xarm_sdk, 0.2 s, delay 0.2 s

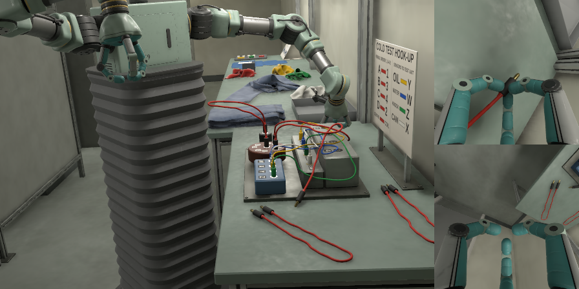R 478 -287 407, 25 -5 -97, 63 77 13, 22, tips 0 -19 133, 16 9 132, -16 9 133. L 285 675 58, -39 44 -81, -52 62 59, 11, tips 0 12 129, 14 -5 132, -13 -5 132. Base. Camera 1429 -747 561, -77 56 -29, 60 79 -8
right.set_servo_cartesian([477.7, -287.1, 407.3, 172.5, 12.8, 139.0])
right.set_gripper_position(130)
right.move_thumb(0.0, -19.0, 132.6)
right.move_index(16.2, 9.3, 132.4)
right.move_middle(-16.5, 9.2, 132.7)
left.set_servo_cartesian([285.3, 674.6, 58.5, 144.0, -0.6, -139.2])
left.set_gripper_position(69)
left.move_thumb(0.0, 12.2, 128.6)
left.move_index(13.6, -5.4, 131.6)
left.move_middle(-13.4, -5.1, 131.9)
base.move(0.0, 0.0, 0.0)

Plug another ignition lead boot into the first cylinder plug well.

right.set_servo_cartesian([477.6, -287.1, 407.4, 172.5, 12.9, 139.0])
right.move_thumb(0.0, -18.3, 132.7)
right.move_index(15.4, 9.4, 132.4)
right.move_middle(-16.4, 9.1, 132.8)
left.set_servo_cartesian([296.9, 653.3, 120.5, 147.1, -16.7, -155.5])
left.set_gripper_position(0)
left.move_thumb(0.0, 10.1, 127.6)
left.move_index(1.3, -1.8, 123.6)
left.move_middle(-0.7, -0.6, 122.9)
base.move(0.0, -0.1, 0.0)
